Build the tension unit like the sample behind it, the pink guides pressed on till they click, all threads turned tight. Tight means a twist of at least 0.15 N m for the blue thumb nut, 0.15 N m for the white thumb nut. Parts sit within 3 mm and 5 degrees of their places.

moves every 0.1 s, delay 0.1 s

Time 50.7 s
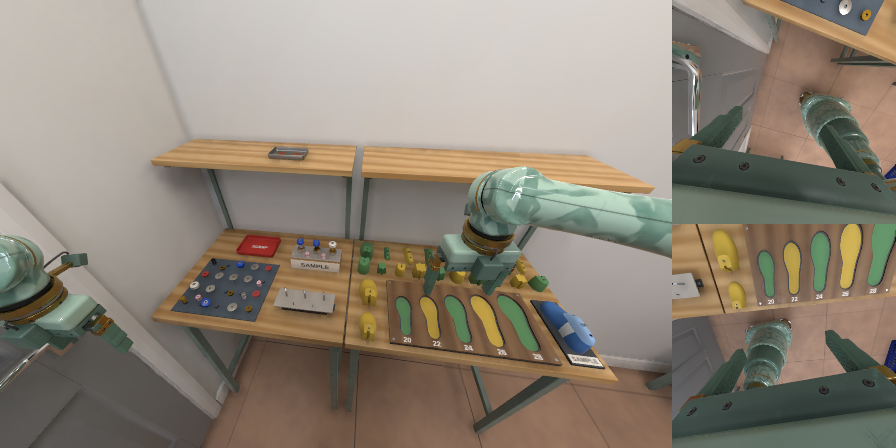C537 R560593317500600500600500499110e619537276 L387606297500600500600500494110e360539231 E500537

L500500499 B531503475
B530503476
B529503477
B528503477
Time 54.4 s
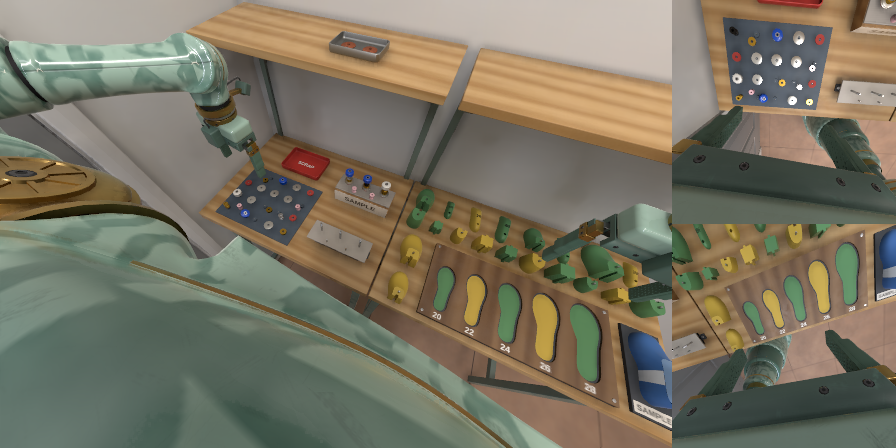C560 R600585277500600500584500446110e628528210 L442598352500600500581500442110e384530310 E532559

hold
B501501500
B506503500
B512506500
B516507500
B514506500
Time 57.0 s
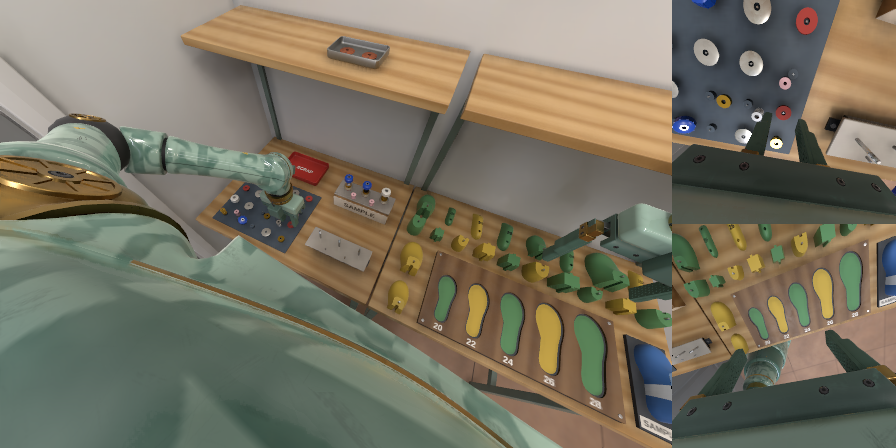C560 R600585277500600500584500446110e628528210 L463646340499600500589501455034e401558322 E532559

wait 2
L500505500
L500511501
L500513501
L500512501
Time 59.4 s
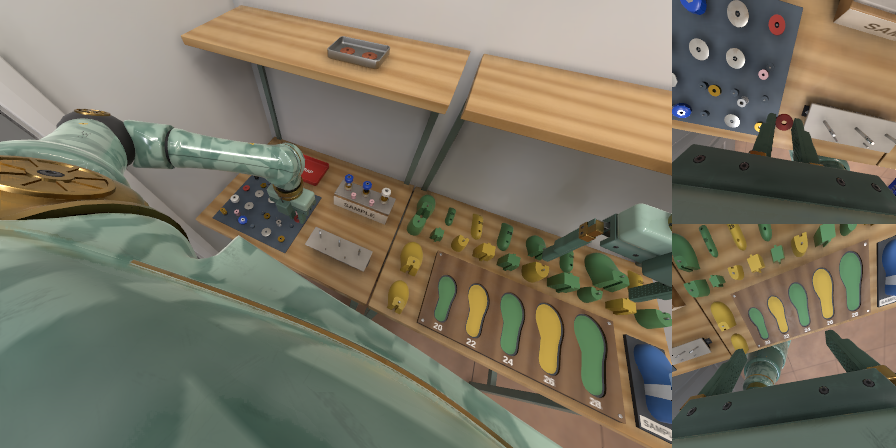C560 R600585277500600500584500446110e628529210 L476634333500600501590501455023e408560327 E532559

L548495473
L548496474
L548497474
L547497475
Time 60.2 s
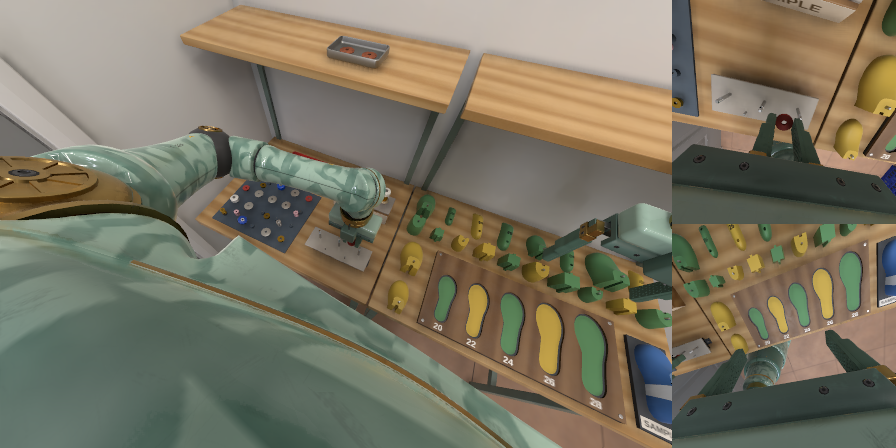C560 R599584276500600500584500446110e627528210 L511632314499600501589501455023e441571332 E532559

L507503495
hold
hold
hold
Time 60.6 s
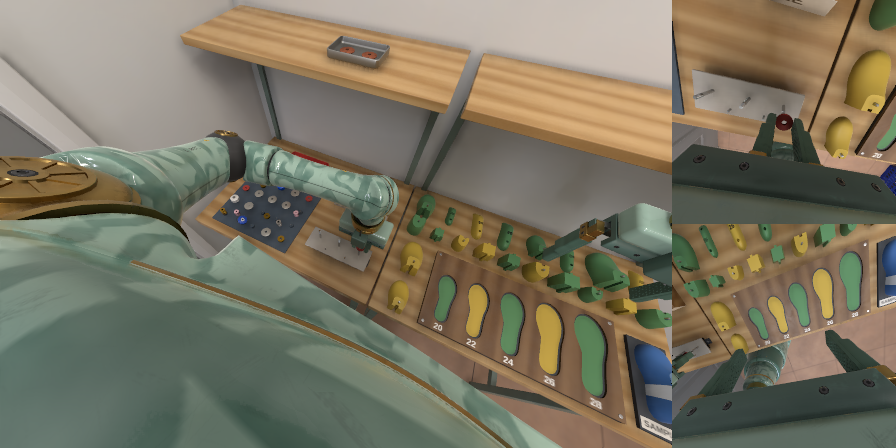C560 R599584276500600500584500446110e628528210 L515633312500600501589500455023e446573332 E532559

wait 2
L500502500
L500504501
L499505501
L499505501
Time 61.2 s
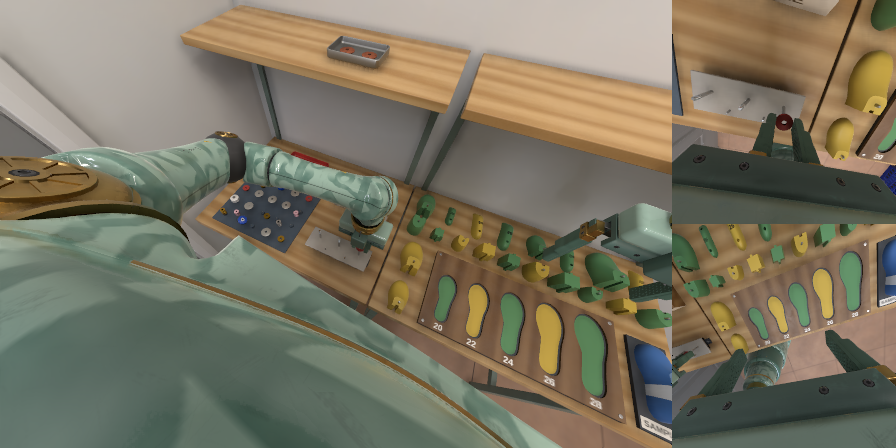C560 R599584276500600500584500446110e627528210 L515634312500600501589501455023e446574331 E532559

L500505500
L500505499
L500505499
hold
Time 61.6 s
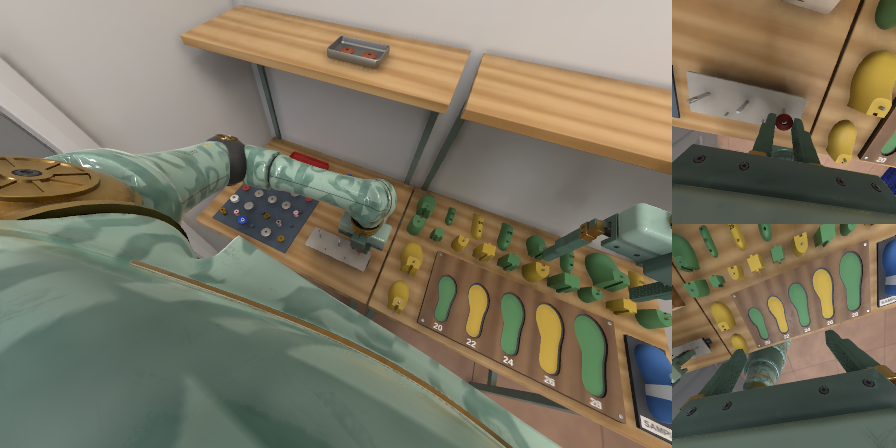C560 R599584276500600500584500446110e627528210 L515637312500600501589501455023e445575331 E532559

L499501500
hold
hold
L500516500
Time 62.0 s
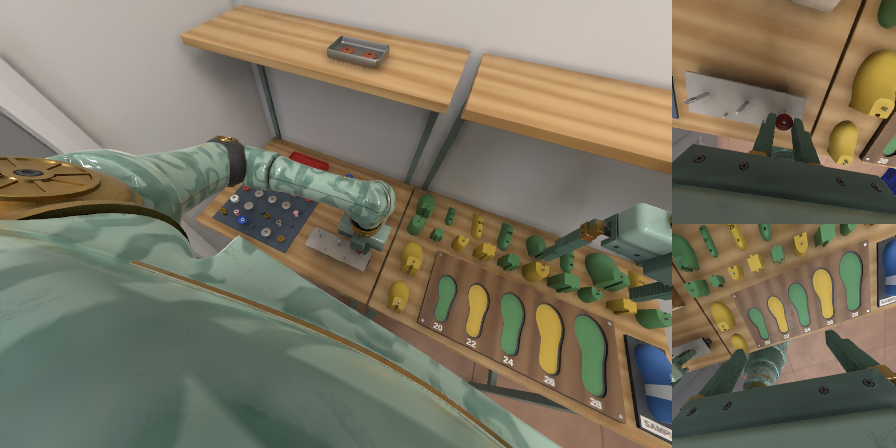C560 R599584276500600500584500446110e628528210 L515637312500600501589501455023e445575331 E532559

L500530500
L500525499
L500511500
L500503500
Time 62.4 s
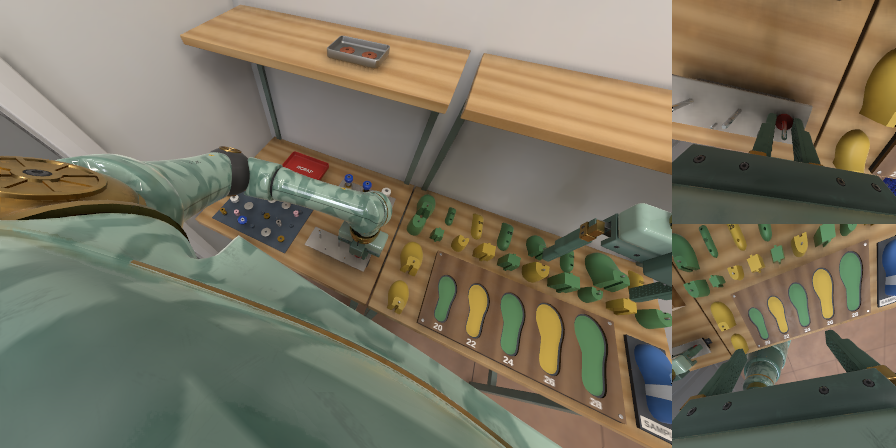C560 R599584276500600500584500446110e628528210 L515646312500600501589501455023e445579327 E532559

L500501500500500500510
L500500500500500500507
hold
hold
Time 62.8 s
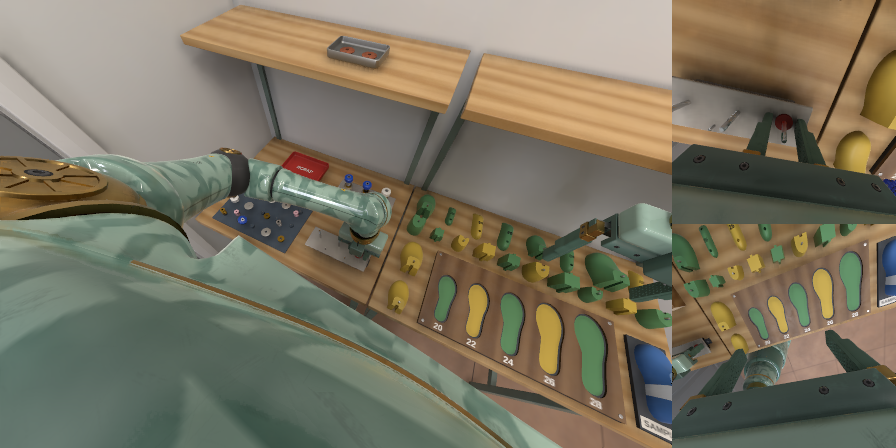C560 R599584276500600500584500446110e627528210 L515646312500600501589501455030e445579327 E532559

hold
hold
L500490500
L499480500
L497469503
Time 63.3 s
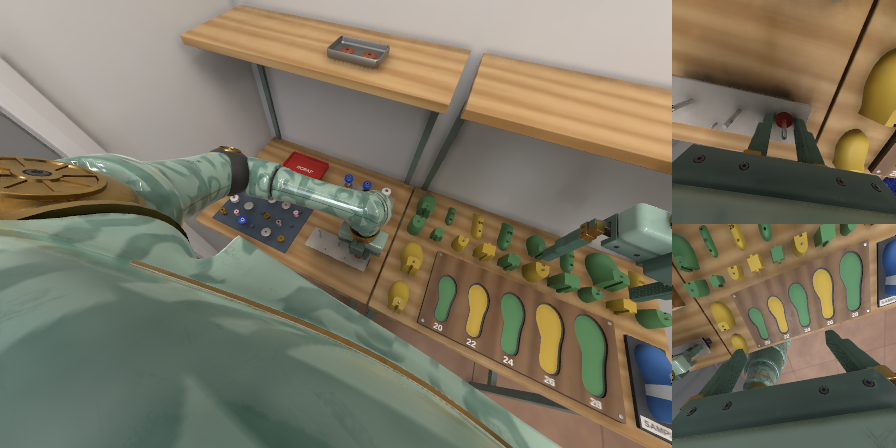C560 R599584276500600500584500446110e627528210 L515642312500600501589500455030e445578329 E532559

L492466509500500500504
L483479523
L474497535
L470507542
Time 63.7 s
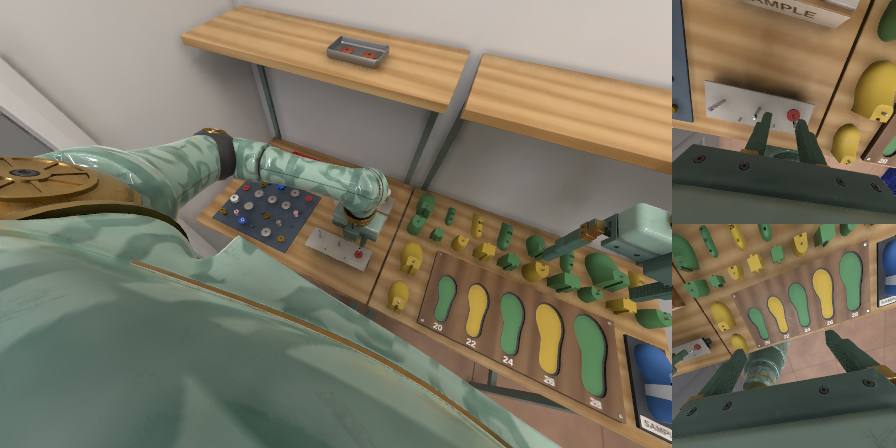C560 R599584277500600500584500446110e627528210 L510634319500600501589500455034e441572332 E532559

L469509542
L469509542
L469509542
L469509542
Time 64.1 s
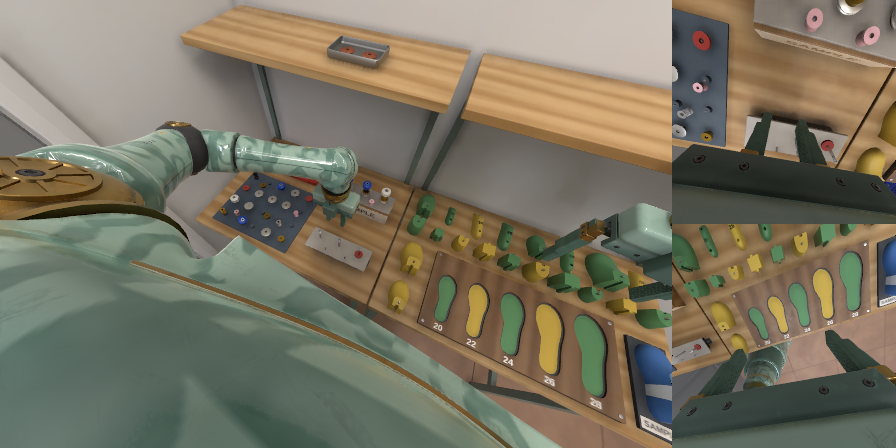C560 R599584276500600500584500446110e628528210 L497638336500600500589500455034e428568332 E532559

L469509542
L469509542
L470509541
L473509536
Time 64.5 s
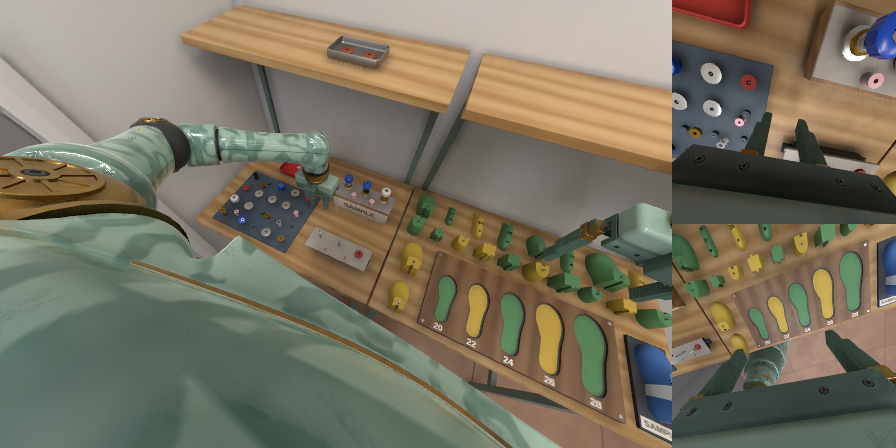C560 R599584276500600500584500446110e628528210 L484642354500600500589500455034e420565330 E532559

L478509530
L484508521
L491507512
L496504505
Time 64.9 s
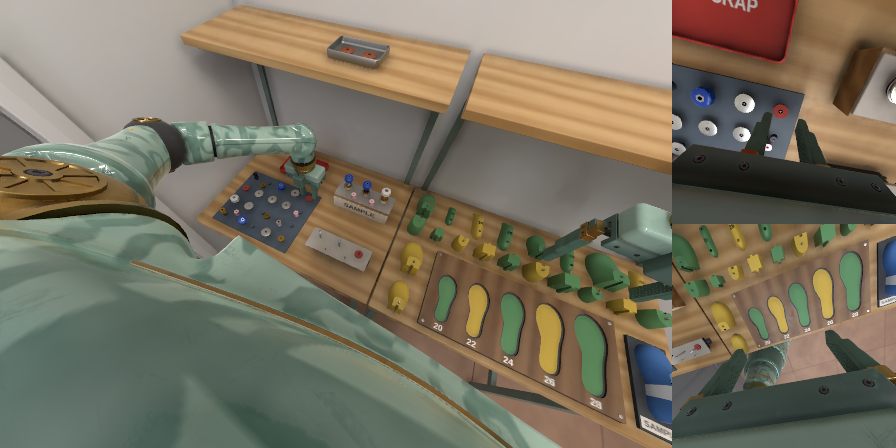C560 R599584276500600500584500446110e628528210 L476645365500600500589500455034e418565330 E532559

hold
hold
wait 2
L499505499
L499511499
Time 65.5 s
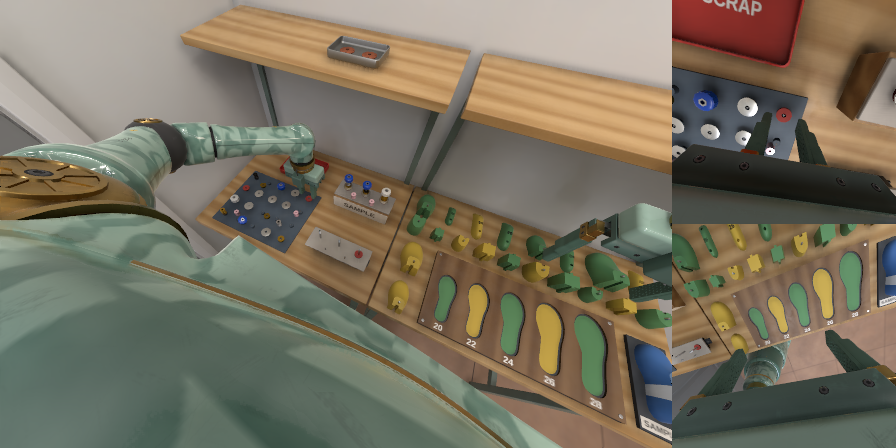C560 R599584276500600500584500446110e628528210 L475646366500600501589500455034e418565330 E532559

L499513499
L500512500
L500508500
L500504499
